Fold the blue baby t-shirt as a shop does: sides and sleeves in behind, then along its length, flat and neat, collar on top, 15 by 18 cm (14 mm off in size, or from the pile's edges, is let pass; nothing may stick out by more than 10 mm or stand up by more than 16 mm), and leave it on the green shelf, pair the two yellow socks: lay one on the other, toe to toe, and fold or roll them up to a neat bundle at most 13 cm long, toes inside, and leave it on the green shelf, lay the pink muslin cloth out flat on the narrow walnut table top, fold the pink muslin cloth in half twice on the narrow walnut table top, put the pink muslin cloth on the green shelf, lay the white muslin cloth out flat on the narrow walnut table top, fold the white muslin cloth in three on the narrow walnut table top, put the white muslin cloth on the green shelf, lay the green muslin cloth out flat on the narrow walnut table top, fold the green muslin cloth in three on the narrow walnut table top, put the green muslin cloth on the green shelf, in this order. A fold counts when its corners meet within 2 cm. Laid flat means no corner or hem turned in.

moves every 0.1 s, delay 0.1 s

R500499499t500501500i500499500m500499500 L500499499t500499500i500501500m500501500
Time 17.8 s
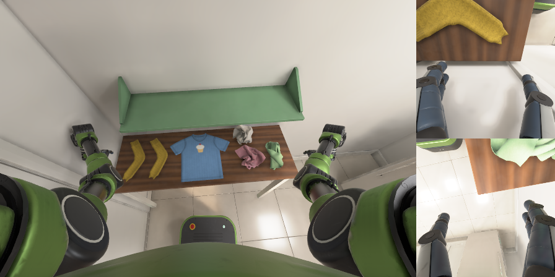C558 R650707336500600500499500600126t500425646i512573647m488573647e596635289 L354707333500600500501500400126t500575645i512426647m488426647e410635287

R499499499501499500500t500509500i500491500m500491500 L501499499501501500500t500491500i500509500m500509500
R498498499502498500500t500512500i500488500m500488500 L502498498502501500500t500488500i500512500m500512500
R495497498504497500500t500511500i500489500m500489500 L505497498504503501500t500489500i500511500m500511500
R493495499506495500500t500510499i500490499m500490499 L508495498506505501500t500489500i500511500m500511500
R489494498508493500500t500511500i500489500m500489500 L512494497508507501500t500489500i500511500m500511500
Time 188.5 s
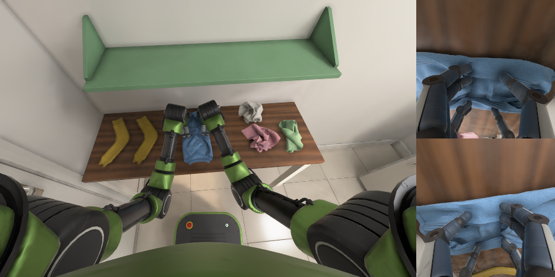C558 R495676375490599499505500400047t500467645i512532647m488532646e537646283 L472676372510599501488501599048t500533646i512468647m488468647e452651275

R499493499500500502500 L502492499501500498500
R500490499500500502500 L501489499501500498500
R500487499500500502500 L500487499
R501486499500500502500 L500486499500500498500
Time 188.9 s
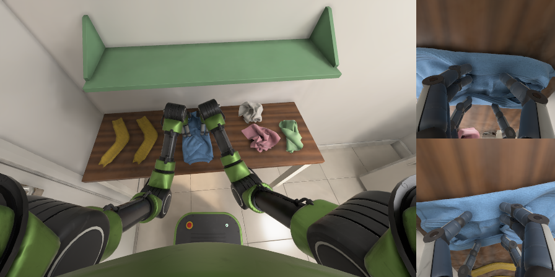C559 R494673375488599499505500400047t500467645i512532647m488532646e537646284 L472673372512599501488500599048t500533646i512468647m488468647e452651275

R501486499 L500487499
R501488499 L500488500
R500491499500500501500 L500490499500500499500
R500493499 L500492499
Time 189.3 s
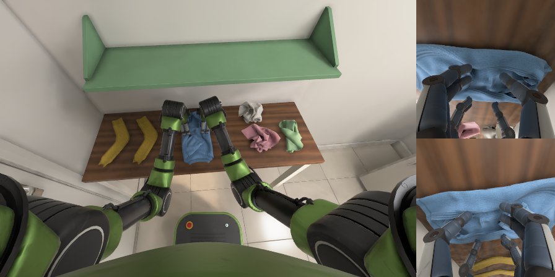C559 R495669375487599499505500400047t500467645i512532647m488532646e537645284 L472669372513599501488500599048t500533646i512468647m488468647e452650277

hold
hold
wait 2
R501499500t500505500i500495500m500495500 L501499498t500494500i500505500m500505500
R503499500 L502499497499500500500
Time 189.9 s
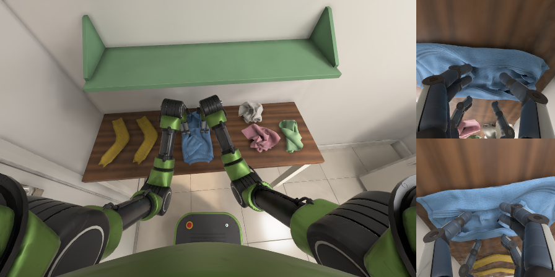C559 R494669375486599499505500400047t500467645i512532647m488532646e537645285 L472668372514599501488500599048t500533646i512468647m488468647e452650277

R505498501t500505500i500495500 L503499495497500501500i500505500m500505500
R507498502501500501500t500505500i500495500m500495500 L505500493496500501500i500501500m500501500
R509497504t500505500i500495500m500495500 L506500491494500502500t500494498i500504499m500504499
R510497505501500502500t500503500i500498500m500498500 L507500489493500502500t500498500i500502500m500502500
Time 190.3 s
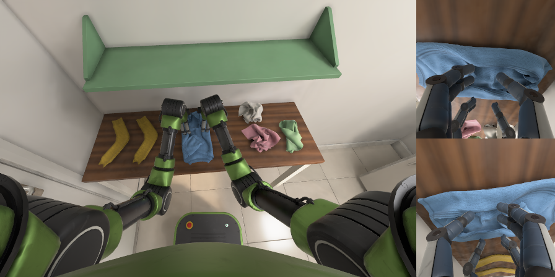C558 R496668375486599500505500400035t500474645i512526647m488526646e538645285 L473668371513599498488503599037t500527646i512473647m488473647e452650278

R512496505t500509497i500493498m500493498 L508500488492501503500t500496499i500503500m500503500
R513496506501500502500t500503500i500498500m500498500 L508500488491501503500t500501501i500501501m500501501
R514497506502500502500t500507498i500494499m500495499 L507501489490501503500
R514498506t500496501i500501501m500502501 L506502490490501503500
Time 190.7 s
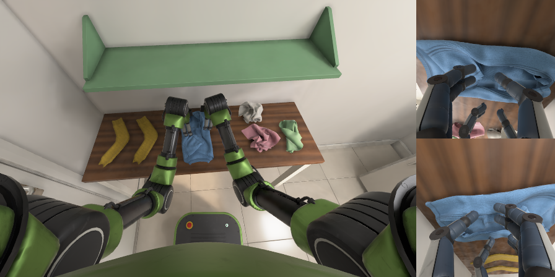C559 R500667378484599501505501400023t500480644i512521646m488521646e540645285 L475669367510599488489513599032t500525645i512476647m488476647e454649280

R513498505502501501500t500496501 L505503492491501503500t500501500
R512499504m500502501 L504504493493501502500
R511499503502500501500 L502507495495500501500
R510499503i500501500 L501510496
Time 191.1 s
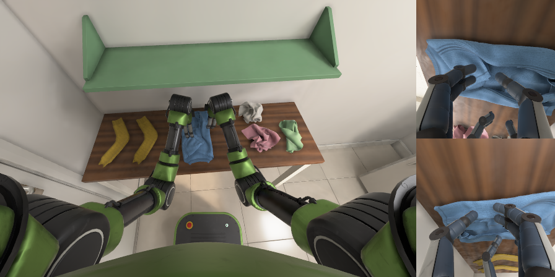C559 R503667379483598502504503400028t500477645i512522646m488522646e541646285 L477670365507598480489521597033t500525646i512476647m488476647e455648282

R508499502 L501511497498500500500
R506499502501500500500 L501511498498500500500
R504499501 L500508498
R503499501 L500506499
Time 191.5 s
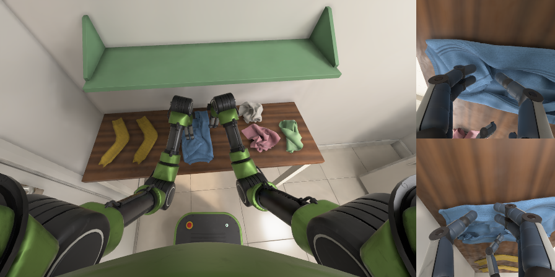C559 R506667380482598503505504400029t500477645i512522647m488522647e542646285 L477674364507597477489523597033t500526646i512476647m488476647e455648282

hold
hold
hold
hold
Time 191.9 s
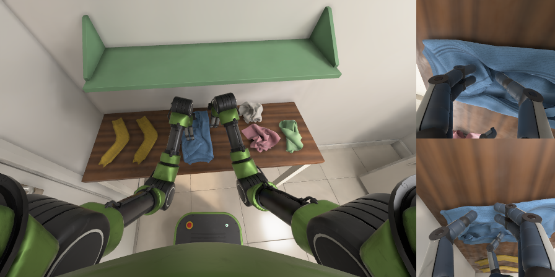C559 R506667381482598504505505400029t500477645i512522647m488522647e542646285 L477675364507597477489524596033t500526646i512476647m488476647e455648282

L500500498t500495500i500506500m500506500
L500500497
L500500496t500495500i500506499m500506499
L501500495t500495500i500506499m500507499
L501499495t500495500i500506500m500506500
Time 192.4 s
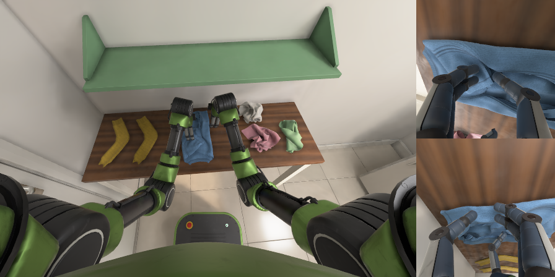C559 R506667381482598504505505400029t500477645i512522647m488522647e542646285 L477675363507597477489524596021t500520646i512482646m488482647e455648281

L501499495t500495500m500505500
L500499496t500495500i500505500m500505500
L500499495t500495500i500505500m500506500
L500499495t500495500i500506500
